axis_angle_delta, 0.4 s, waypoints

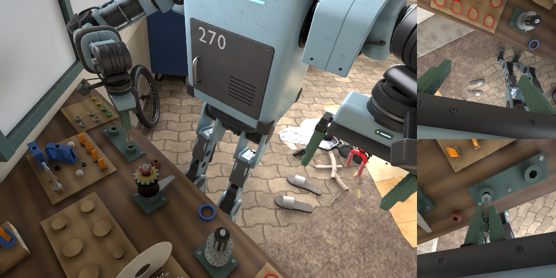R 323 -168 939, 0 1 -100, -34 -94 -1, 9. L 307 380 1149, 0 0 -100, 0 -100 0, 110. Base. Camera 626 336 1427, -60 -40 -69, -62 78 8

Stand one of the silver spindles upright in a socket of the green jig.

right position: -0.1 0.1 -1.2; rotation: -0.19 0.90 -0.39 0.6; gripper: 0.0
left position: 0.0 0.0 0.0
base: 0.0 0.0 0.0
